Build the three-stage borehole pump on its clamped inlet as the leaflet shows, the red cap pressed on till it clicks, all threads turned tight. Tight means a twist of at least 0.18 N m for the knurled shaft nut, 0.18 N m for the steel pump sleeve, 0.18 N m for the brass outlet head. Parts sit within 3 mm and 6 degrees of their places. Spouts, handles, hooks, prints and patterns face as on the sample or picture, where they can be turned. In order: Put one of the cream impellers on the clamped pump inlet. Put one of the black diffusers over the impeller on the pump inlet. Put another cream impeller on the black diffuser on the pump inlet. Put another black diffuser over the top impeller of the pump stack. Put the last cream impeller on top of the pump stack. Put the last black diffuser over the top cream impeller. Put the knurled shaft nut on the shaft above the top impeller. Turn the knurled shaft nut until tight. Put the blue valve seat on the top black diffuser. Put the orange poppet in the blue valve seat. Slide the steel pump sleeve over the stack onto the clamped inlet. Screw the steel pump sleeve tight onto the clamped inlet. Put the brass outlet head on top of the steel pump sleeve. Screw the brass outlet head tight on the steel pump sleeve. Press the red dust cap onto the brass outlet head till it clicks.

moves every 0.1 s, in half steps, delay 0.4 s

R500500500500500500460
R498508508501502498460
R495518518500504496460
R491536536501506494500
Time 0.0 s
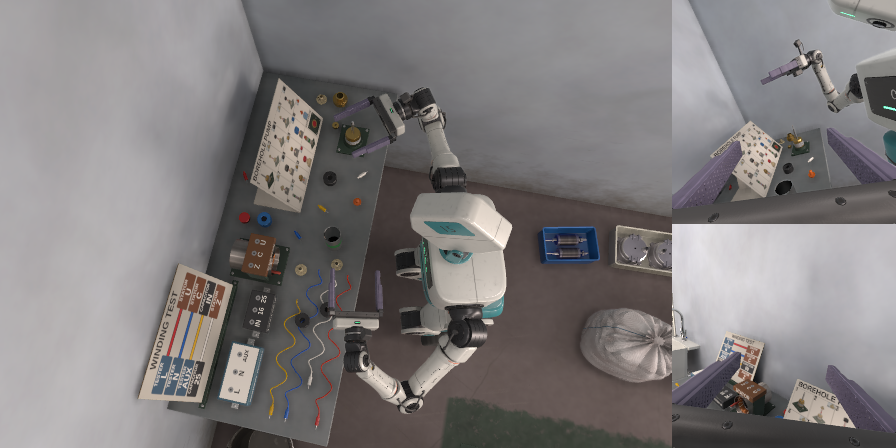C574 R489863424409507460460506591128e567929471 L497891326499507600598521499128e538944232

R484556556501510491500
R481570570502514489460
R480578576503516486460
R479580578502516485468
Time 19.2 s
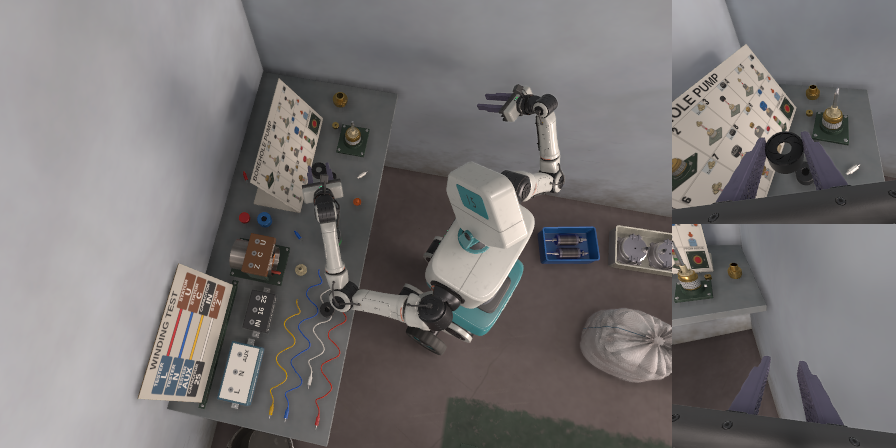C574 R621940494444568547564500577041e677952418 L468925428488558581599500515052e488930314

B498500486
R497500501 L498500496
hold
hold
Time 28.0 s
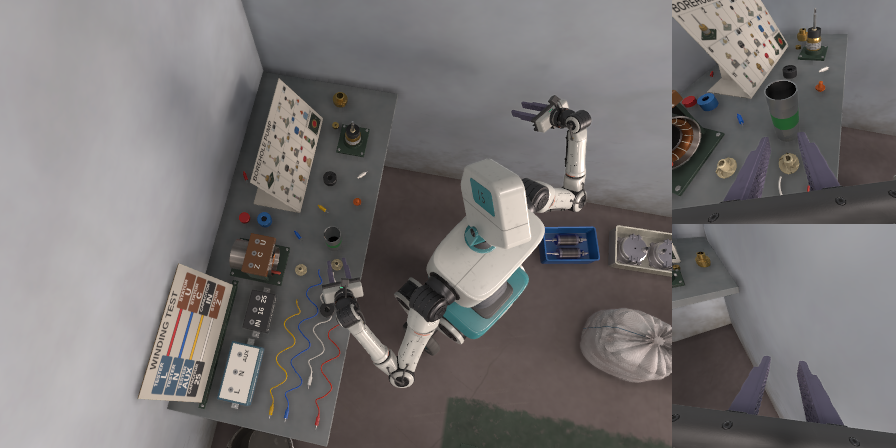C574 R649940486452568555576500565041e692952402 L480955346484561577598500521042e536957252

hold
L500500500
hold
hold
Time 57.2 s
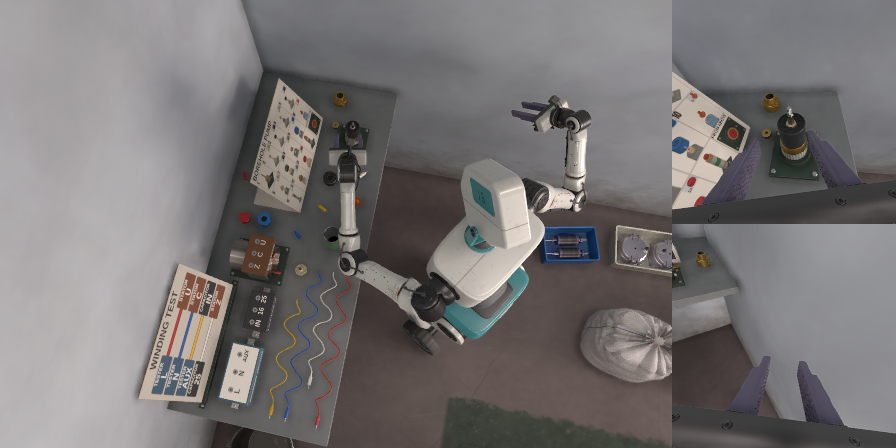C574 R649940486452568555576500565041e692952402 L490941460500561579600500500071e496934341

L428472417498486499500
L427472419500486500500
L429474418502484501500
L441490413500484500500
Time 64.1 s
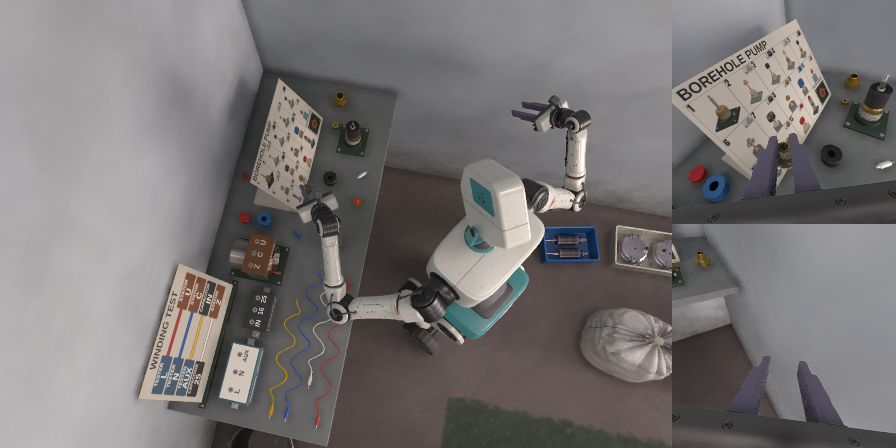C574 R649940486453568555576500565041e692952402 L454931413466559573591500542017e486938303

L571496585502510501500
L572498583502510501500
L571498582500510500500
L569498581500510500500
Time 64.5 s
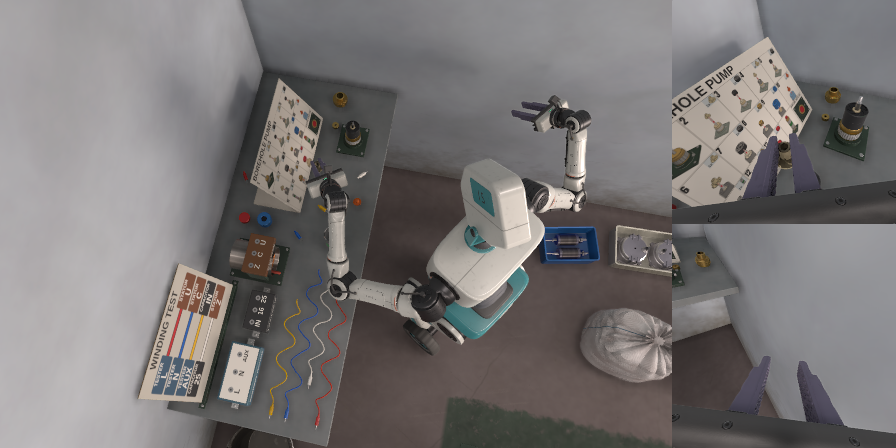C574 R649940486452568555576500565041e692952402 L465926433472559575593500535017e487934322

L564500581503510499500
L555504577503510499500
L542508572500508500500
L533510567500508500500e533484547
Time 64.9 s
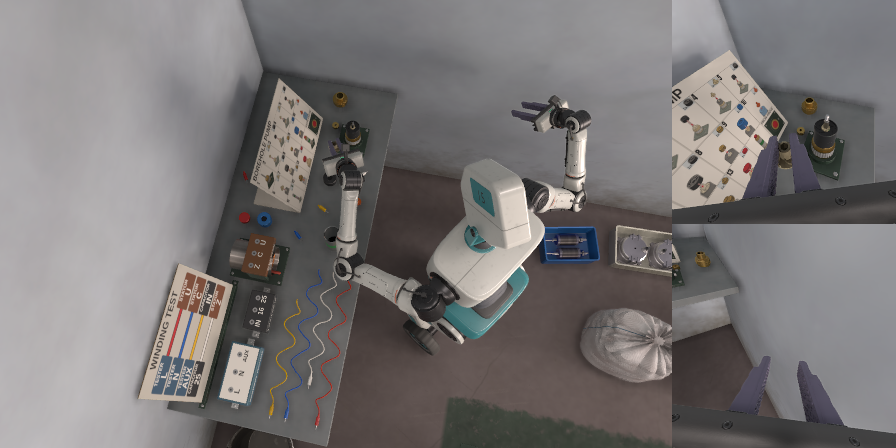C574 R649940486452568555576500565041e692952402 L481926451477559577596500528017e492931337

L525512561502508501500e533488539
L516510544502506501500
L510506527500504500500
L505504512
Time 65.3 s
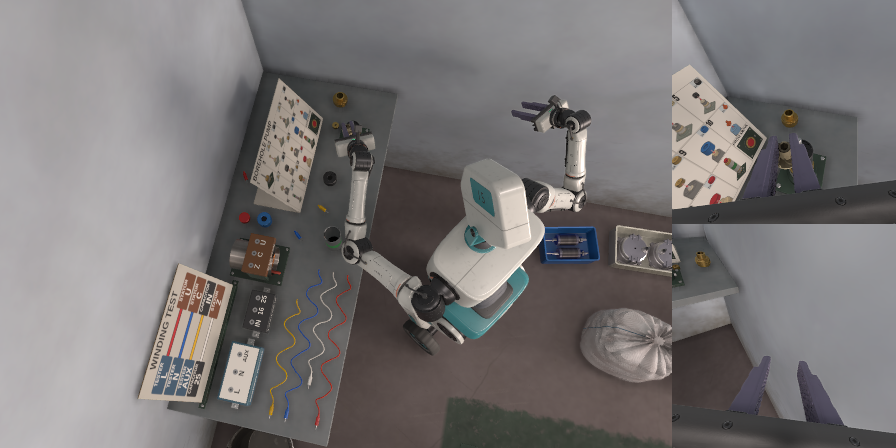C574 R649940486452568555576500565041e692952402 L492927468482559579598500522017e499927350

hold
L500500500
hold
hold
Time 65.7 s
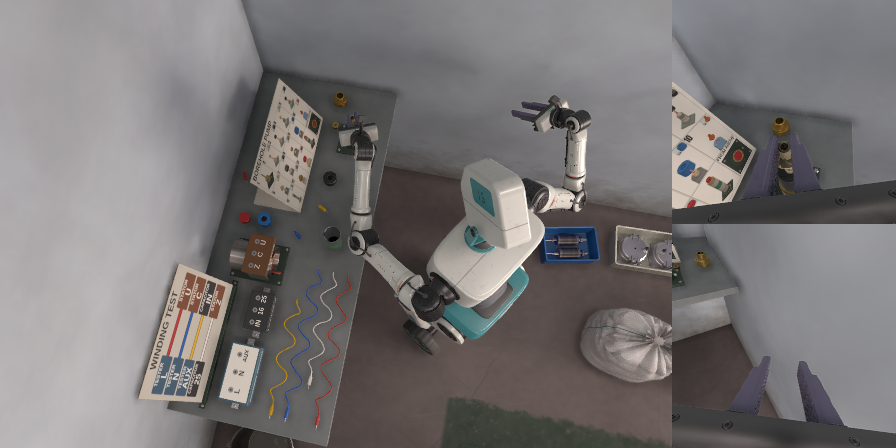C574 R649940486452568555576500565041e692952402 L495929477486559579598500518017e504924356

L500502500
L497506501
L497512501
L500516500
L500518500
L500520500
L500522500
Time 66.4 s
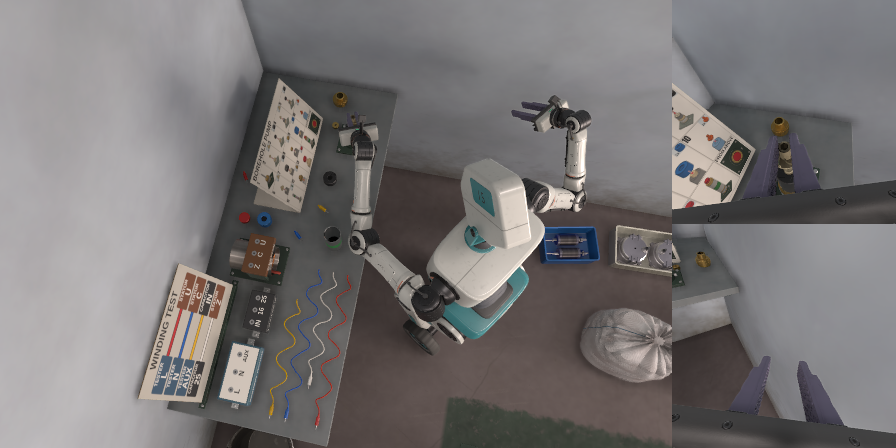C574 R649940486452568555576500565041e692952402 L495930477486559579598500518017e505924357

L500522500
L500520500
L500522500
L500526500
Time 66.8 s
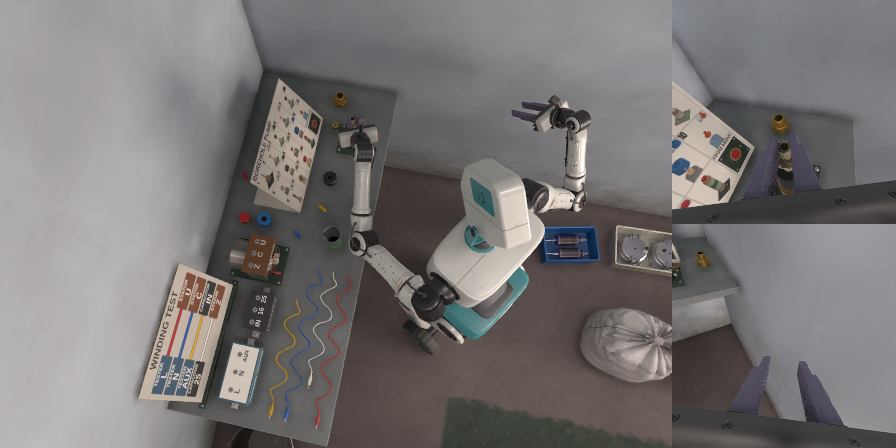C574 R649940486452568555576500565041e692952402 L495934477486559579598500518017e505926356

L500520500
L500514500
L500510500
hold
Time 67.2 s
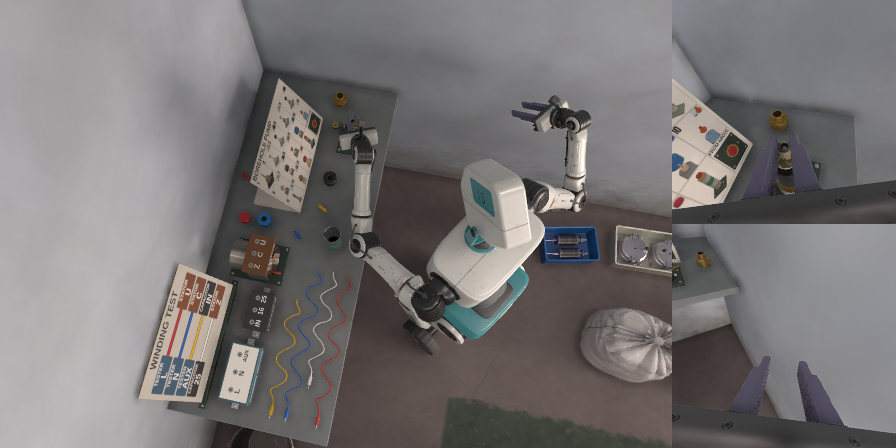C574 R649940486452568555576500565041e692952402 L495938477486559579598500518017e505929355

hold
L499502502500500500524
hold
hold
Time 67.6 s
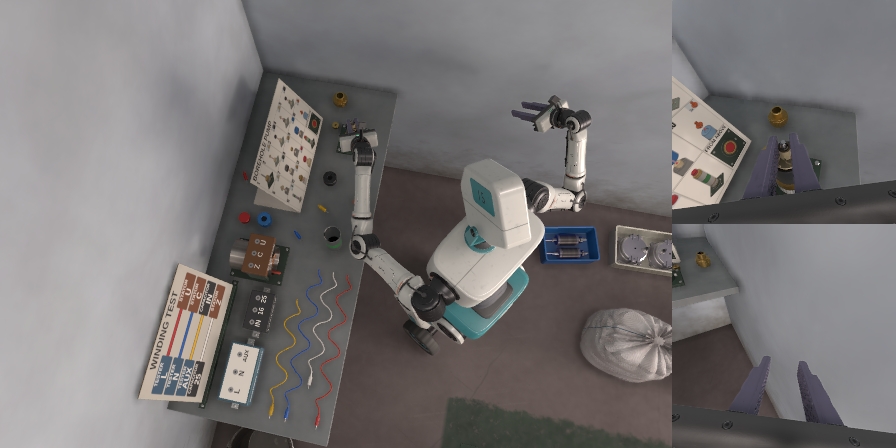C574 R649940486452568555576500565041e692952402 L495942477486559579598500518017e506930354

hold
L500500500
hold
L500498500
hold
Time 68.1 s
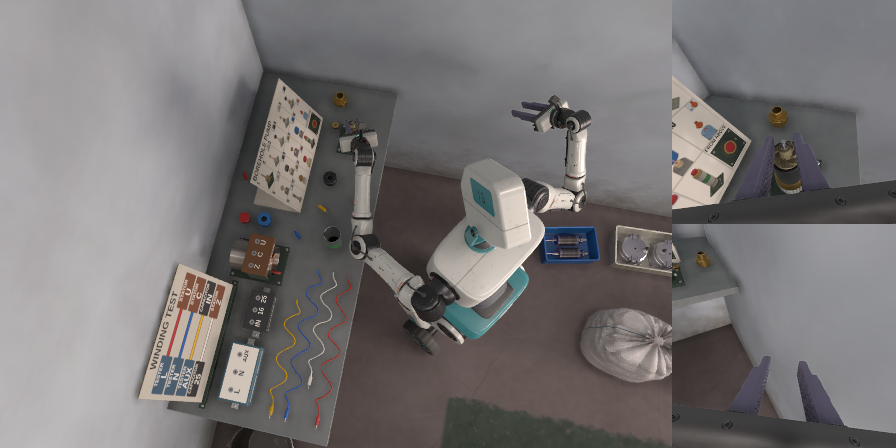C574 R649940486452568555576500565041e692952402 L495942477485559579598500518039e506931354

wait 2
R484502496500498500529 L500488496
R464504491500494500500 L500474493
R440508484501488503500 L493458489
R419510477501484503500 L483444486
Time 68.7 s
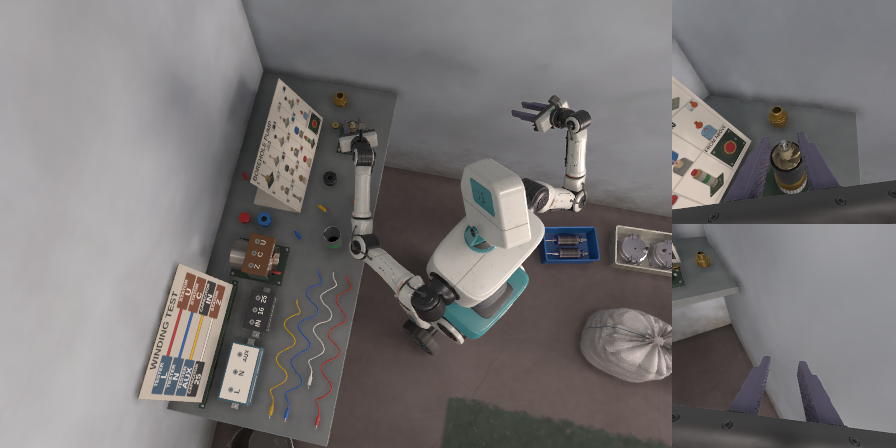C574 R649940486452568555576500565041e692952402 L495942477486559580598500518041e506931354

R403512472501482503500 L461436484
R397512471501480503500 L439434486
R394512472501480505500 L422436487
R394512472501480505500 L413436487
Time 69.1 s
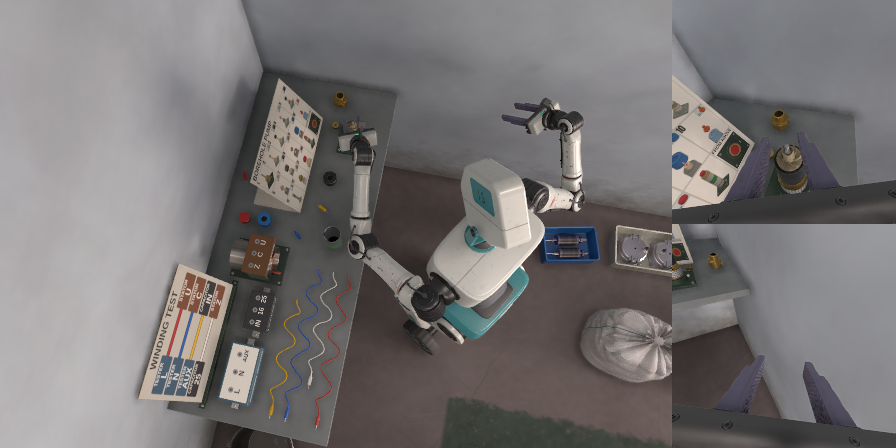C574 R639942484448568552572501570068e691953402 L494935475485559580598500518041e504928354

R395512470500480504500 L408438487
R397514471501480503500 L410438488
R397514471501480503500 L415440488500500500500
R397512471500480504500 L423444490
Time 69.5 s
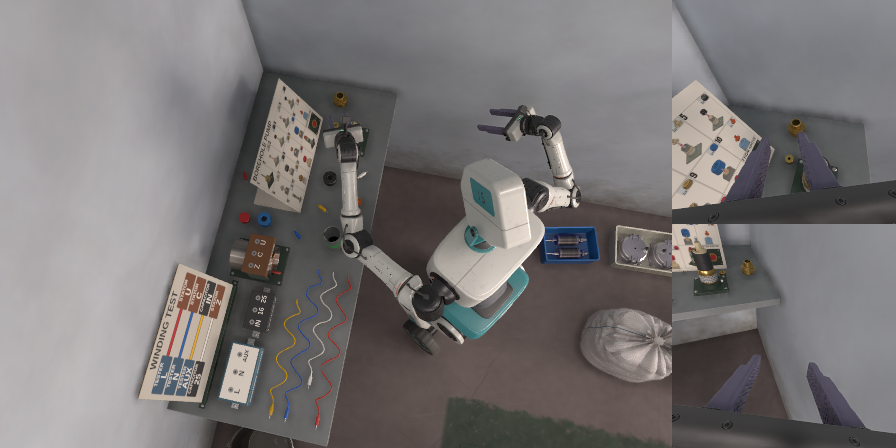C574 R616944477440566545561501579070e689954405 L480920472486559579598500518041e499919353

R397512471501480505500 L441458494
R397512471501480505500 L461474496
R397512471501480503500 L479488497
R397512471501478503500e450498559
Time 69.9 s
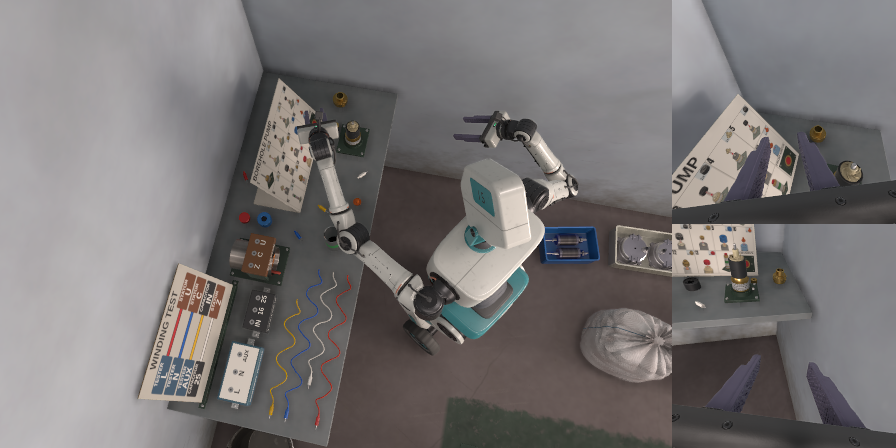C574 R593947470433565535548502588070e686953413 L460907469486559579599500517041e496904354

R397514471501480505500
R397514471501480505500
R396512473500480504500
R396512473500480504500
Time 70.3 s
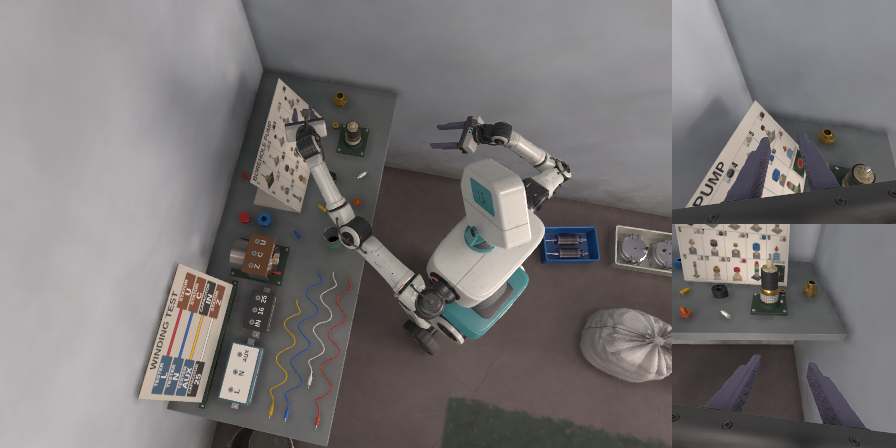C574 R570950463427563525534502594070e680950426 L453902468486559579599500517041e498893356

R395512470502480504500
R395512470501480503500
R397512471500480504500e407516505
R397514471501480505500e410514499
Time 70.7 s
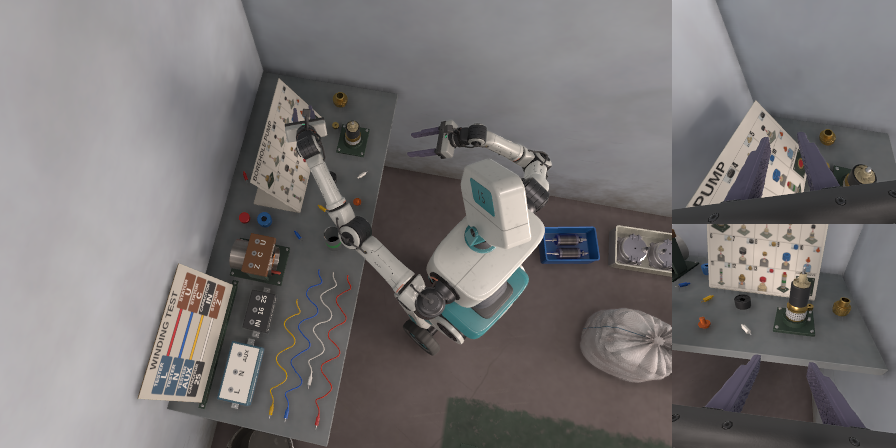C574 R547953457422561514519503598070e665953435 L453902468486559579598500518041e498893356

R397514471502480504500e411506498
R399512472501480503500
R397514471500480504500
R397514471500482504500
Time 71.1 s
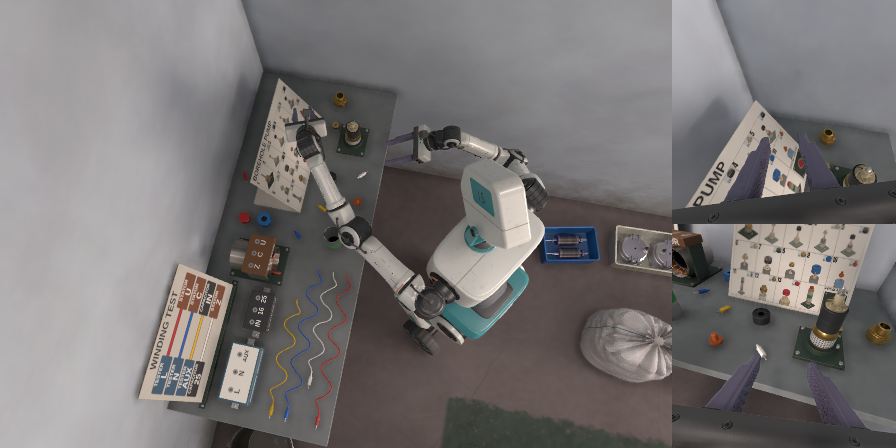C574 R525956449419559502504502600070e644956439 L453902468486559579598500518041e498893356

R397512471501482503500
R399512472502480504500
R405512473502482504500
R413512475501484503500
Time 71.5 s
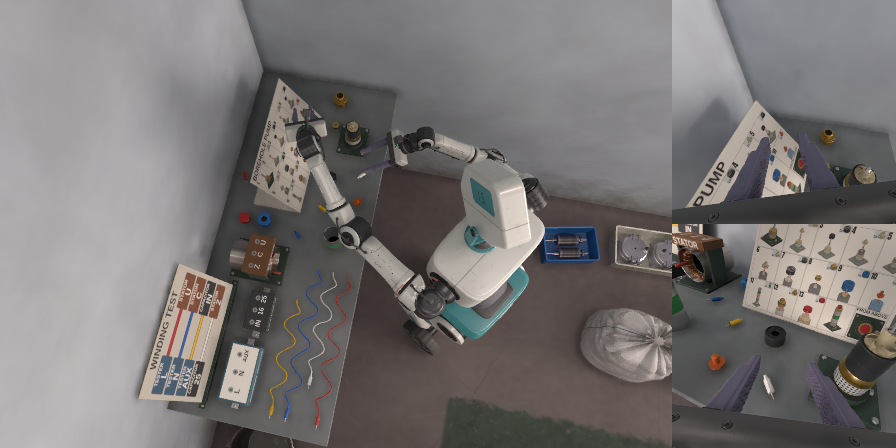C574 R502959442418557489488502599070e625956438 L453902468486559579598500518041e498893356

R432510482501488503500
R458506490501492503500
R480502495
hold
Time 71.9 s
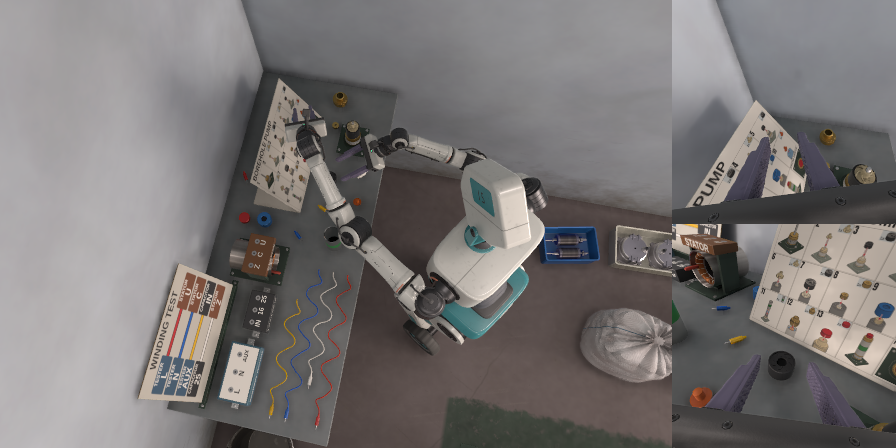C574 R481962436420556478474500597070e606950436 L453902468486559579598500518041e498893356

hold
hold
R496510500
R492520498
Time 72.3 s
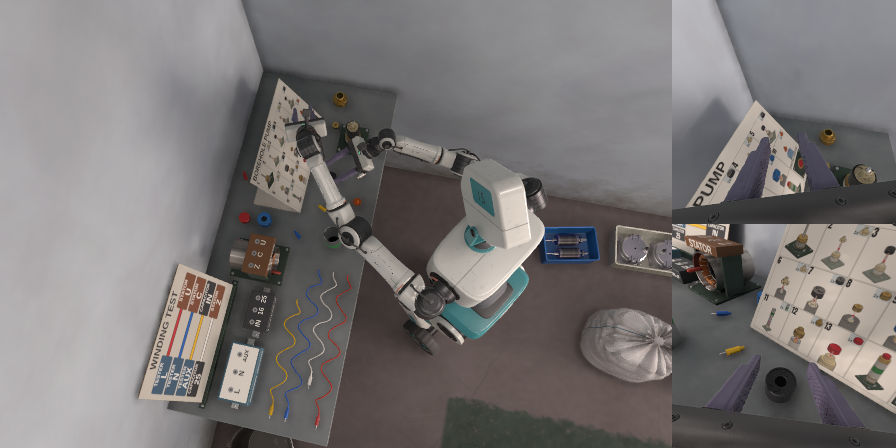C574 R472963433420555474469500595070e597946434 L453902468486559579598500518041e498893356

R489530496
R489538496e492510482
R492538498
R497534501
R500524500
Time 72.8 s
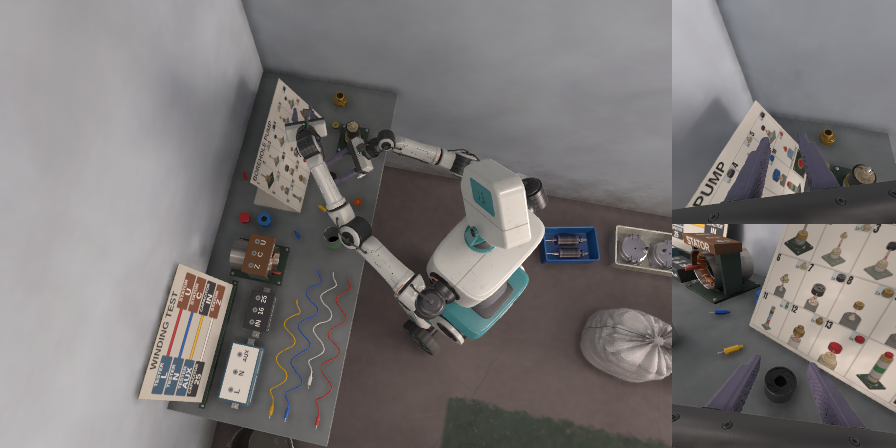C574 R472965433420555474469500595070e596946433 L453902468486559579598500518041e498893356

R500516500
R500508500
hold
hold
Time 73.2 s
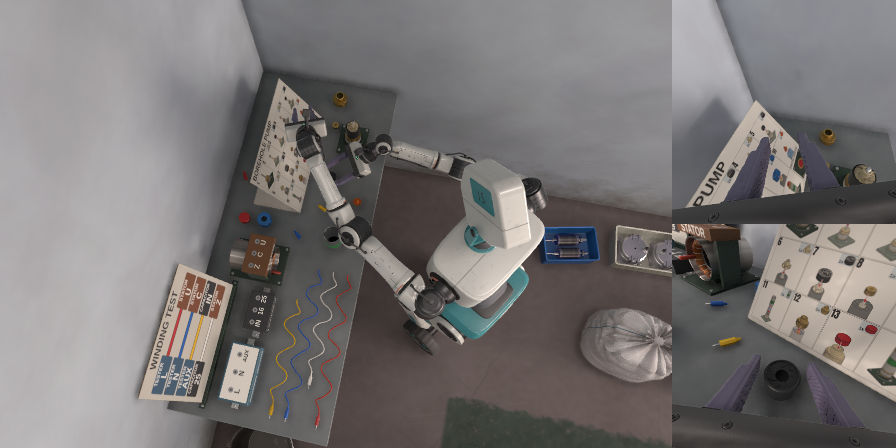C574 R470973433420555474469500595070e595948430 L453902468486559579598500518041e498893356

R500500500500500500479
R500502500
hold
hold
hold
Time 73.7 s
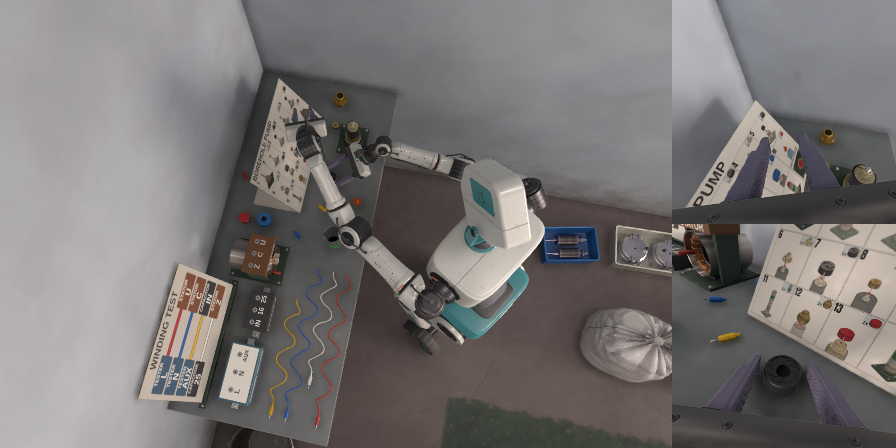C574 R470975433420555474469500595070e595948430 L453902468486559579598500518041e498893356

hold
R500500500500500500496
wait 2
R500490500
R502478501
R505458507500502500500
R509442517500504500500
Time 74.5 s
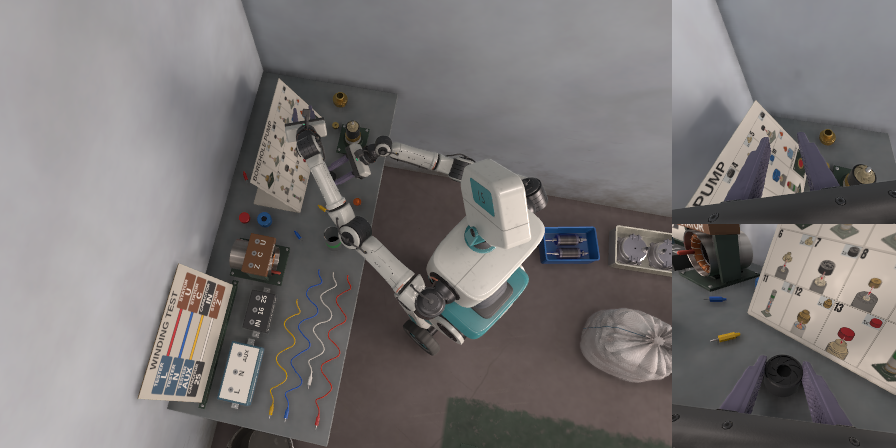C574 R470976433420555474469500595053e595948429 L453902468486559579598500518041e498893356

R514426531500508500500
R523420543500510500500
R528414551500512500500e512480528
R528414555498514499500
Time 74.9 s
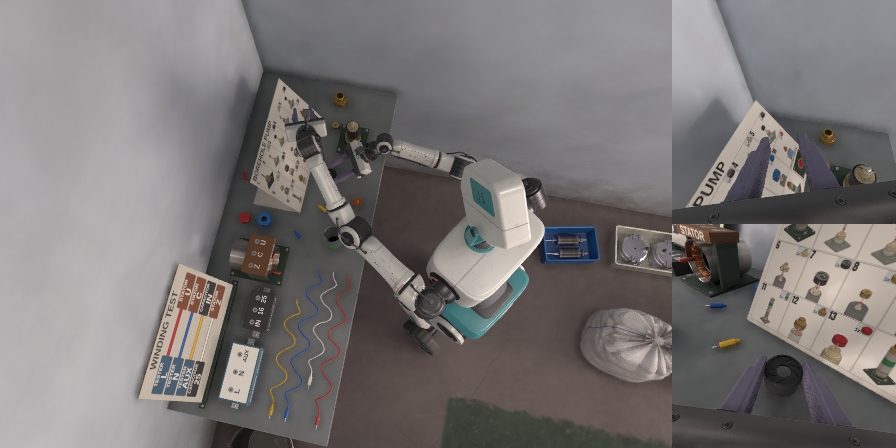C574 R471969434420554475470500595053e596947431 L453902468486559579598500518041e498893356

R528414555500514500500
R530416556500514500500
R532422557500514500500
R532432557500514500500
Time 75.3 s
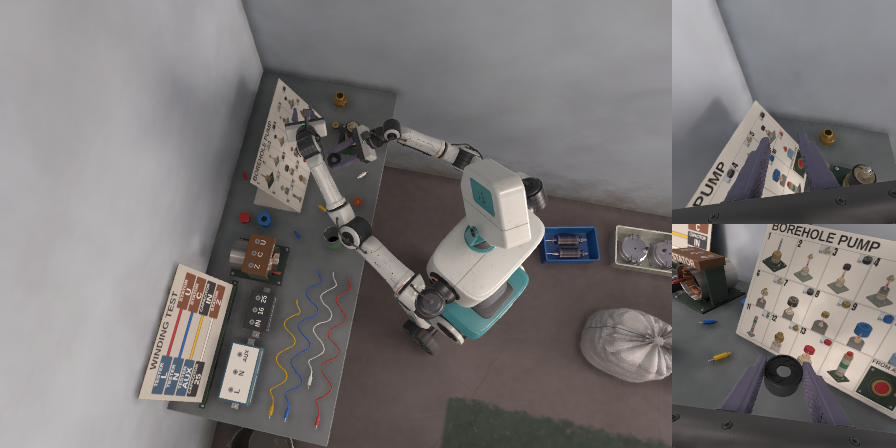C574 R476951444418555482479500598053e598943437 L453902468486559579598500517041e498893356

R531458559500514500500
R533482563500514500500
R532500560499514502500e525506509
R531510555500512500500e522510506
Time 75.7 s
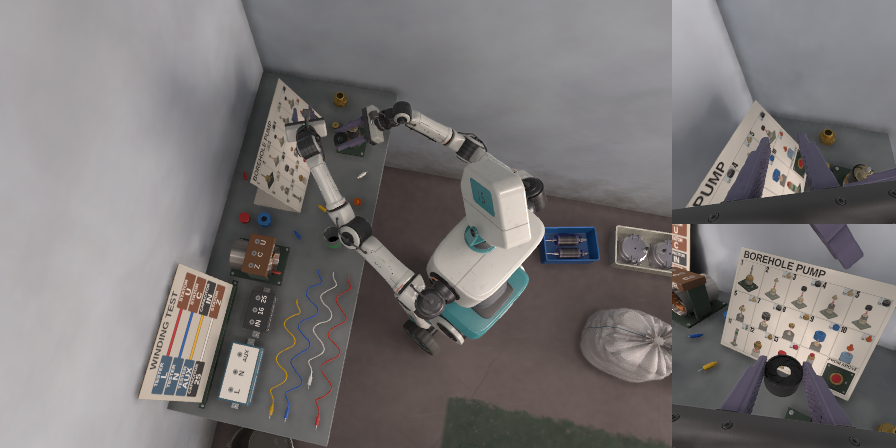C574 R483933456417555491489500599053e600936444 L453902468486559579598500517041e498893356

R523510543500508500500
R514506529500506500500
R506504513
hold
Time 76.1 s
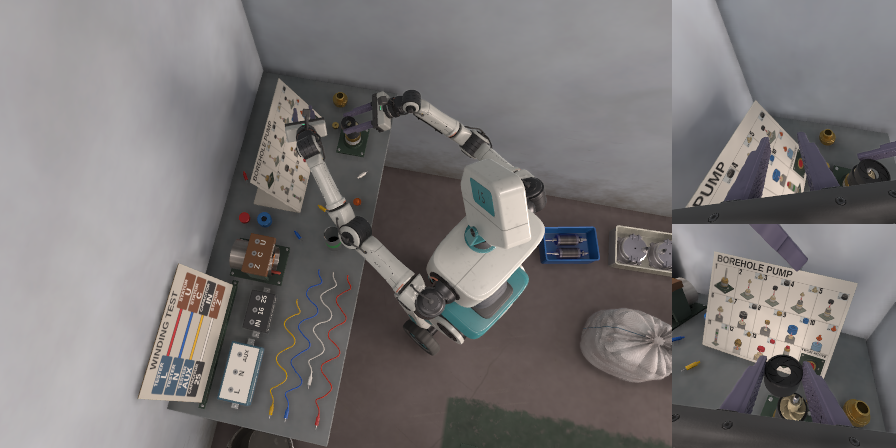C574 R490930470416554500500501600053e605934448 L453902468486559579598500517041e498893356

R500500500
hold
hold
R500504500
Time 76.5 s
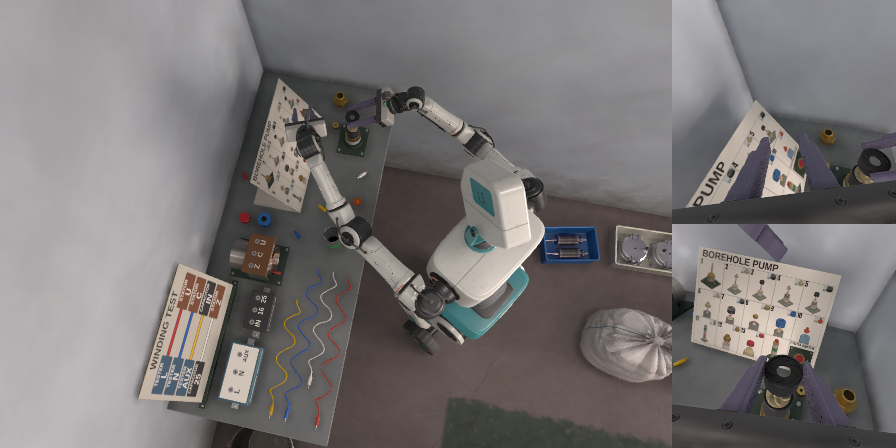C574 R493931475416555503504500600053e608934449 L453902468486559579598500518041e498893356

R501512498
R501528498
R500540500
R500542500502500501500
R500536500
R500526500
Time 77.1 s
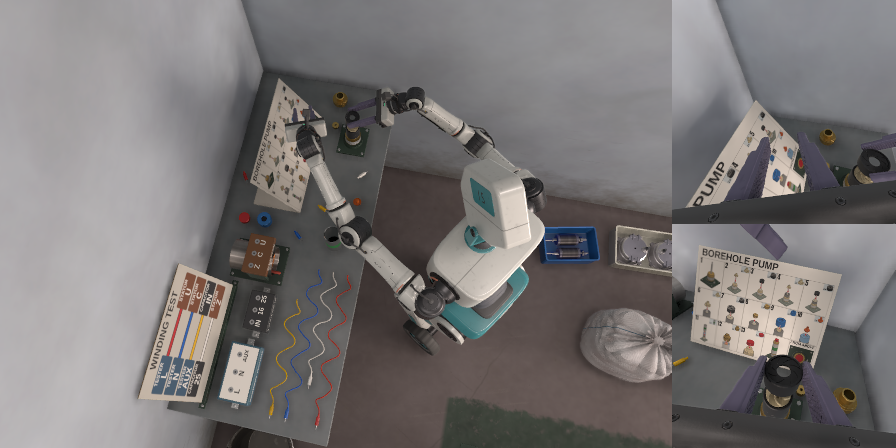C574 R493932475416555503503500600053e608935449 L453902468486559579598500518041e498893356

R500520500
R500514500
R500508500
R500504500
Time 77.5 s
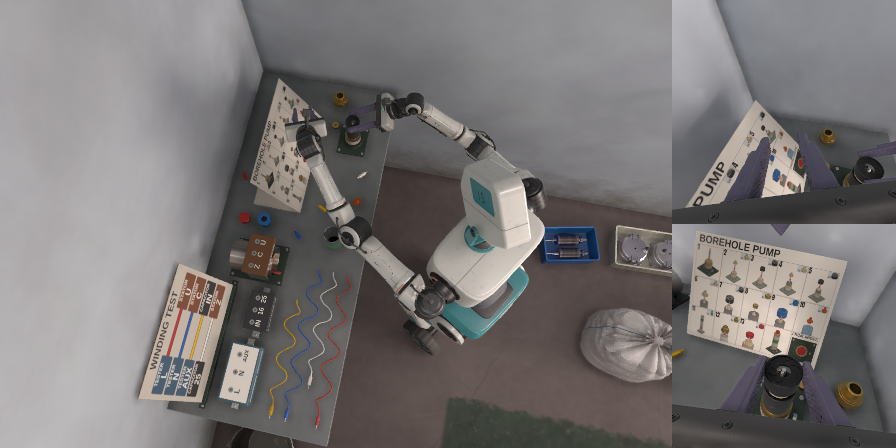C574 R493940475416554503503499600053e611939447 L453902468486559579598500518041e498893356

hold
hold
R500502500499500497518
hold
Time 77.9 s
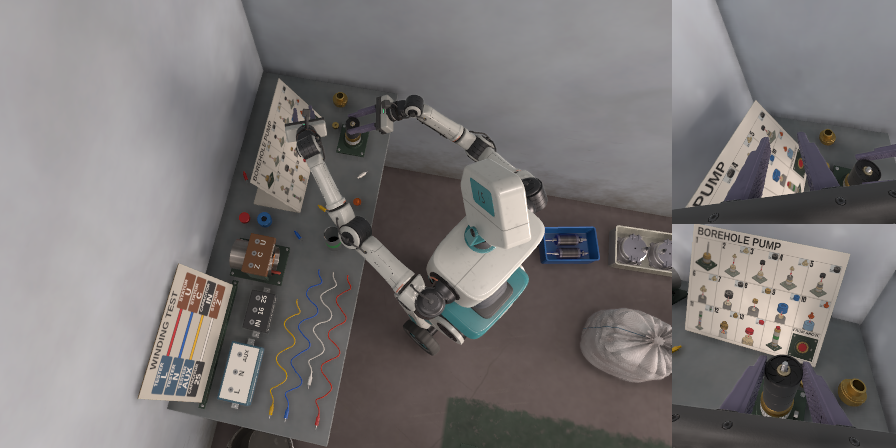C574 R493944475416554503503500600053e611941447 L453902468486559579598500518041e498893356

R500500500500500500500
hold
hold
hold
hold
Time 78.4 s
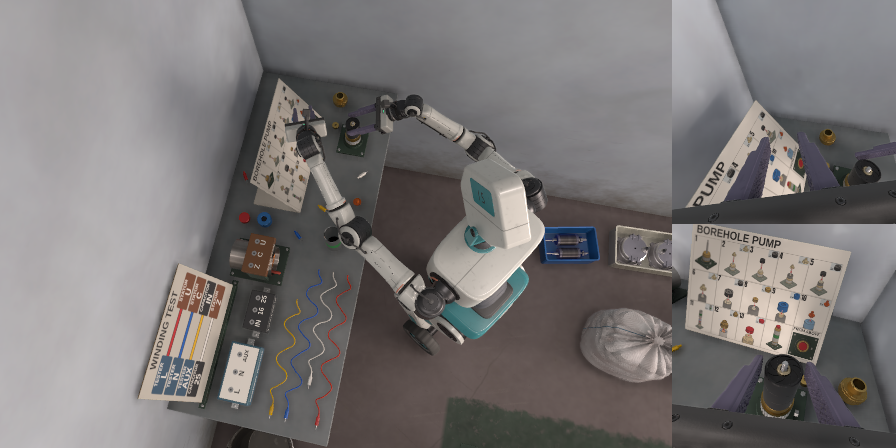C574 R493944475417555503503500600070e611940447 L453902468486559579598500518041e498893356

hold
R503490499
R505478499
R508462498
R514452492
R518454473500502500500e501496503
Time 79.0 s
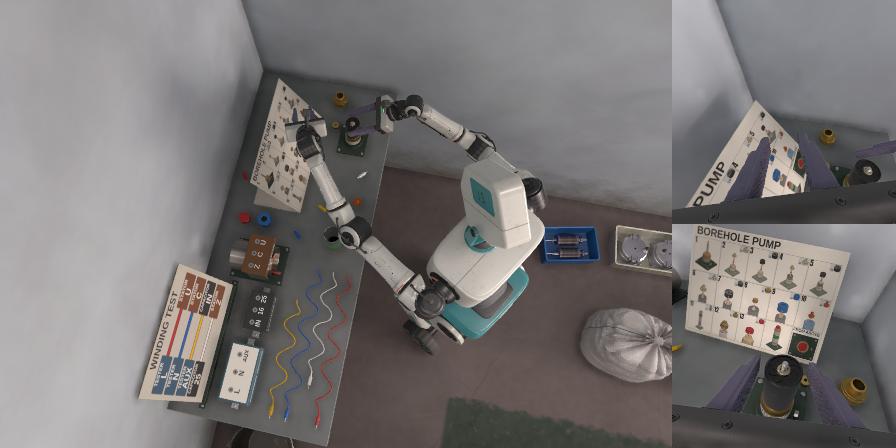C574 R493944475416555503503500600071e611941447 L453902468486559579598500518041e498893356

R519466451501504498500
R515484433499506497500
R512504426499508497500
R504528440499508497500
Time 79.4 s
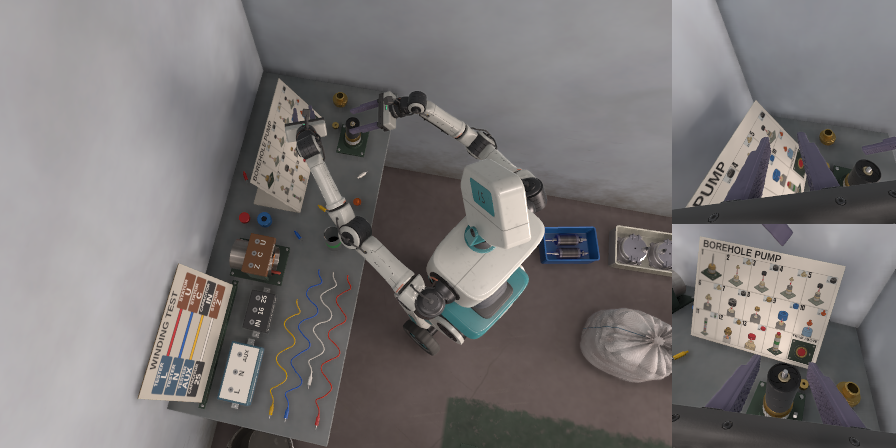C574 R495935473416555503504500600071e611938449 L453902468486559579598500518041e498893356

R497544461499506497500
R494546483499504497500
R493536496
R495518501
